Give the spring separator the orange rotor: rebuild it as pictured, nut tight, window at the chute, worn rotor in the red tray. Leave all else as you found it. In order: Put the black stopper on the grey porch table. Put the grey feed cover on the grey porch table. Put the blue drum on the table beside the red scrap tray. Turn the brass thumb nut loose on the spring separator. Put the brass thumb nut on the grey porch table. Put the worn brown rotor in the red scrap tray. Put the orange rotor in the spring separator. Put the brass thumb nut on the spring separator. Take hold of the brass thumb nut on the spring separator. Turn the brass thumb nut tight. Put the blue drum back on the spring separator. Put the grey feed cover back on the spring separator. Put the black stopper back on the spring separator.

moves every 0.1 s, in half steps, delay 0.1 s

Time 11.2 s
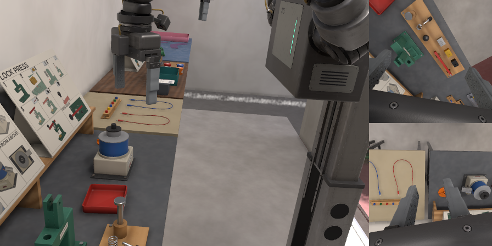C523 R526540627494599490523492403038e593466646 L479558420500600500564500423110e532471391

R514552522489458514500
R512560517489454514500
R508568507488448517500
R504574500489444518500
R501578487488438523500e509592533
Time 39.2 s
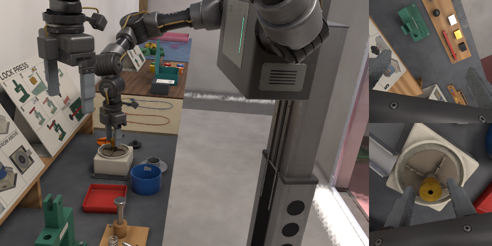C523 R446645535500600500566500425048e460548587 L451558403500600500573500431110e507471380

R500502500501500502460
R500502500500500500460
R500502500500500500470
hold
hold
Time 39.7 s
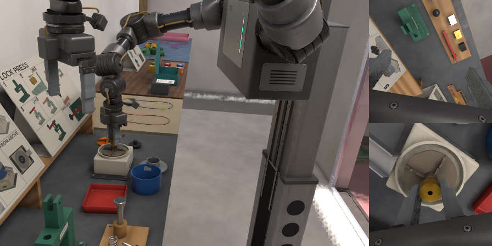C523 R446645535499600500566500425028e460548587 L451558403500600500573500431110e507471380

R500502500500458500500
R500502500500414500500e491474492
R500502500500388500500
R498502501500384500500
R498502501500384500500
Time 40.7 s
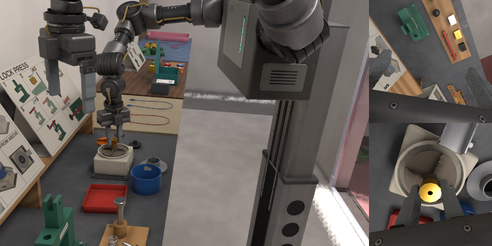C523 R447645535500600499577500564028e457538583 L451558403500600500573500431110e507471381

R496502501500388500500
R494502500500388500500e500500500
R494502500501388502500
R494502500501386502500e501502502
R494502500500386500500
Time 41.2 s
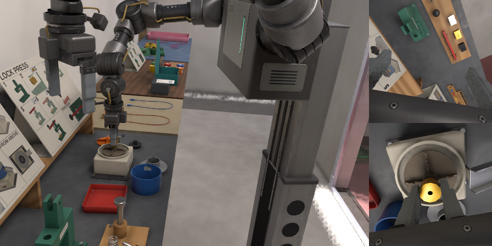C523 R447645536501600500490500600028e456537582 L451558403500600500573500431110e507471380

R495502497500388500500e501500504
R495502497499388503500
R495502497498388501500e501502502
R495502497498388501500e499498498
R495502497498388501500e501504504
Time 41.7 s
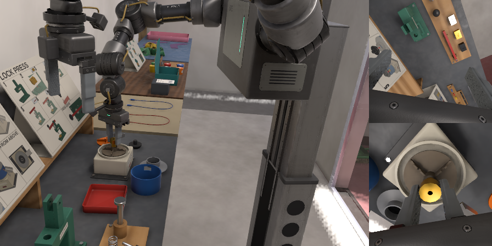C523 R447645536501600500412500548028e456536581 L451558403500600500573500431110e507471381

R496502495498386501500
R496502495498386501500e501502502
R496502495498386501500
R499502496498390501500e501502502
R499502496500406500500
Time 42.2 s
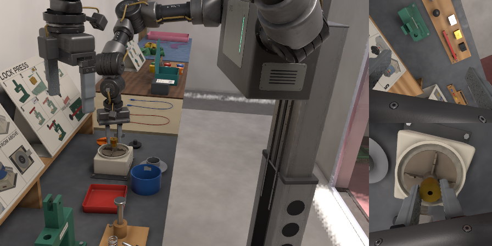C523 R447645536500600501411500454028e456536581 L451558403500600500573500431110e507471380

R499502496499430498500
R499502496499460498500
hold
hold
hold
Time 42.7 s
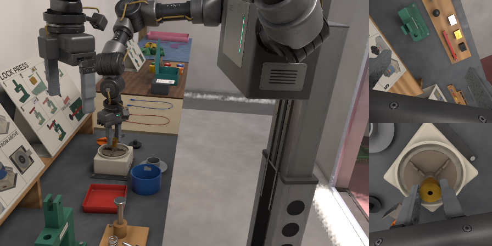C523 R446645536500600501438500421028e456535580 L451558403500600500573500431110e507471380

R499502496500500500510
R499502496500502500508
hold
hold
R503502501500522500500
R503502501500564500500
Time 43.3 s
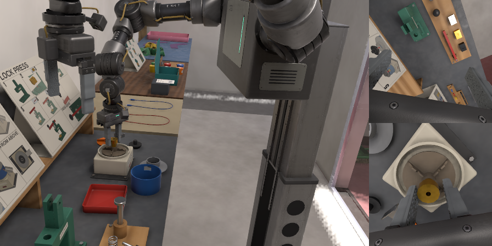C523 R446645535500600501437500422036e456535580 L451559402500600500573500432110e507471380

R501502502500598500500
R500502500500610500500
R500502500500612500500
R500502500500612500500
R500502500500612500500
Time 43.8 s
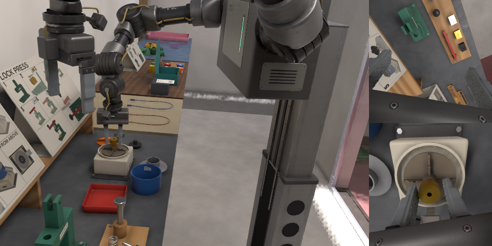C523 R446645535500600500400500495036e457540583 L451558403500600500573500431110e507471380

R500502500500612500500
R500502500500612500500
R500502500501612502500
R500502500501610502500
R500502500500612500500
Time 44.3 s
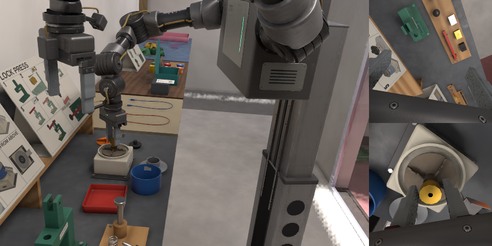C523 R446645535500600500439500579036e459547587 L451558403500600500573500431110e507471380

R500502500500612500500
R500502500500612500500
R500502500500612500500e503508503
R500504500500612500500e497496499
R502502499500612500500
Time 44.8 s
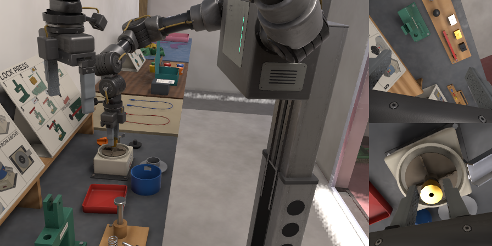C523 R446645536500600499531500595036e461552589 L451558403500600500573500431110e507471380

R502502499500612500500e497494499
R500502500500612500500
R500502500500612500500e499498498
R502502499500612500500e499500498
R500502500500612500500
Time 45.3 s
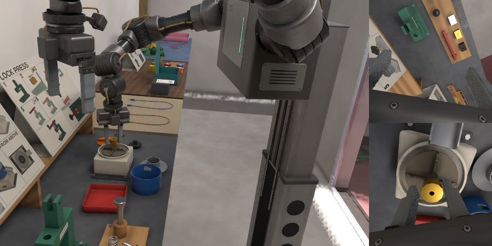C523 R446645535500600500596501528036e461552589 L451558403500600500573500431110e507471380

R500502500500612500500e497494499
R501502502500612500500
R498500501500612500500e497492497
R502504499499612498500e499498498
R500502500500602500500
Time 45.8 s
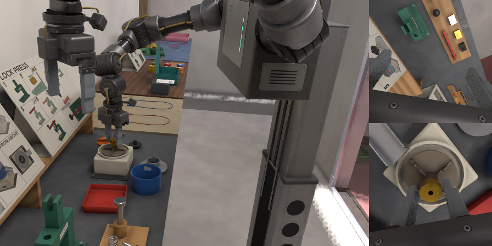C523 R446645536499600500578500437036e461552589 L451558403500600500573500431110e507471380

R502502499500582500500
R501502502500554500500e500500500
R498502501500526500500
hold
hold
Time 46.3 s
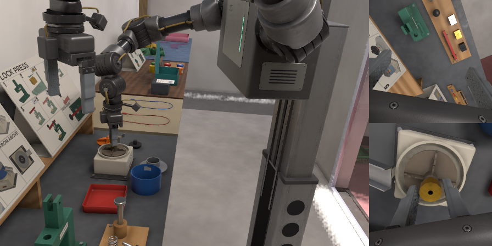C523 R446645536500600500537500407036e461552588 L451558403500600500573500431110e507471380

R502502499500500500486
hold
hold
hold
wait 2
R500502500500476500493
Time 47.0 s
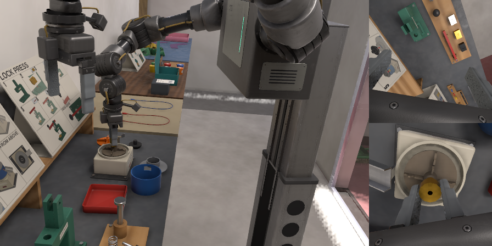C523 R446645535500600500536501407029e461552588 L451558403500600500573500431110e507471380

R500502500500434500504
R500502500500402500500
R500502500500390500500e490474495
R500502500500388500500
R498502501500388500500
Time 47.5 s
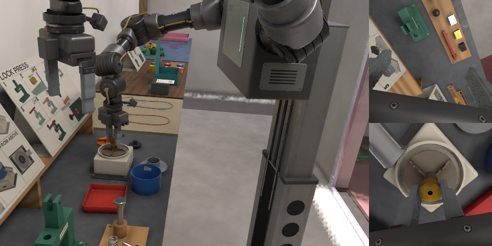C523 R446645535500600500586500449029e460549588 L451559403500600500573500431110e507471380

R499502503500388500500
R499502503500388500500e491472490
R496502501500388500500
R496502501500388500500
R496502501500388500500
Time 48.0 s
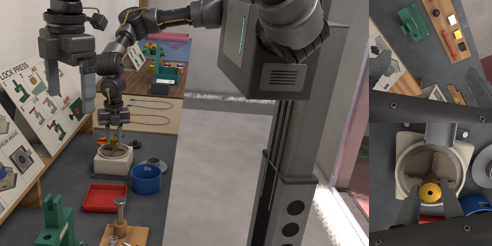C523 R447645535500600500591500542029e458543586 L451558402500600500573500431110e507471381

R496500501500388500500e491468486
R494502502500390500500
R494502502500388500500
R494502500501388502500e497490490
R494502500501388502500
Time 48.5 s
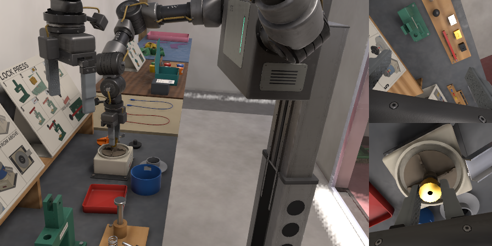C523 R447645536501600500517500599029e456537582 L451558403500600500573500431110e507471381

R494500500500388500500e500500500
R493500498500388500500
R493500498498388501500e500504500
R495502497499388503500
R495502497498388501500e501502504
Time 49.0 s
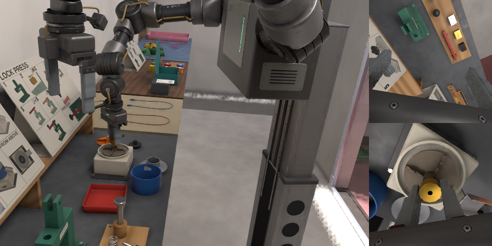C523 R447645536501600500429500570029e456537581 L451558403500600500573500431110e507471380

R494500495498388501500
R496500495498388501500e501506502
R496502495498388501500
R496502495498388501500e501504502
R498502494498388501500
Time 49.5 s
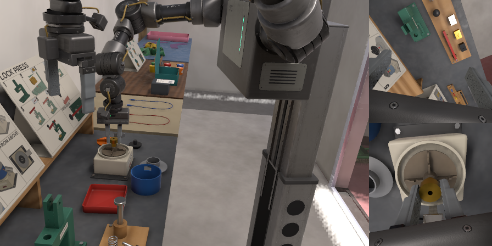C523 R447645536500600501402500481029e456537581 L451558403500600500573500431110e507471380

R499502496497398499500
R499502496499416498500
R499502496500444500500
R499502496500474500500
hold
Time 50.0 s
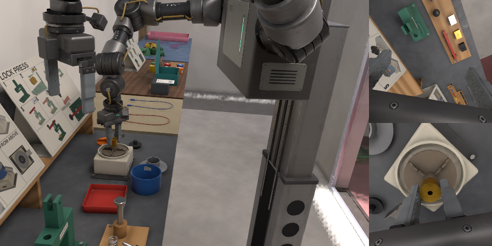C523 R446645536500600501437500422029e455534580 L451558403500600500573500431110e507471380

hold
R499502496500500500510
R499502496500500500507
hold
hold
R502502499500508500500
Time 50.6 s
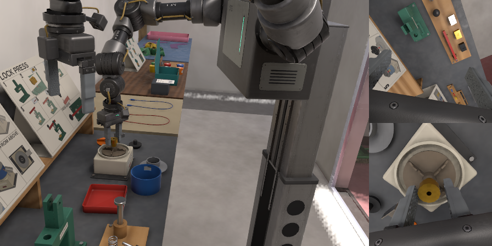C523 R446645535500600500438500421038e455534579 L451558403500600500573500431110e507471380

R503502501500544500500
R501502502500584500500
R501502502500606500500
R500502500500612500500
R500502500500614500500
